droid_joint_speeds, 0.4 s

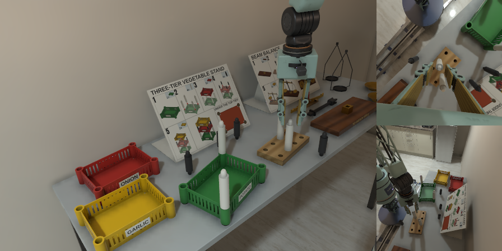R joints 26 30 127 0 22 26, 558 -258 160, 0 0 -100, 78 62 0, 42. Torso joints 149. Base. Camera 21 591 683, 71 -51 -48, -62 -78 -9

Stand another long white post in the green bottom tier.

[0.00, 0.00, 0.00, 0.00, 0.00, 0.00, 1.00, 0.000, 0.000, 0.000, 0.000]
